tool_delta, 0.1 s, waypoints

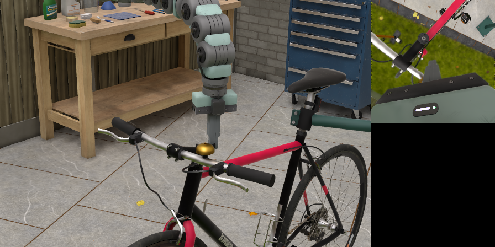R 79 649 1532, 0 100 1, 97 0 23, 0. Base. Camera 1736, 0 36 93, 100 -1 0

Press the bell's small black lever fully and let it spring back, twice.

R487507498500499501501 B500500500
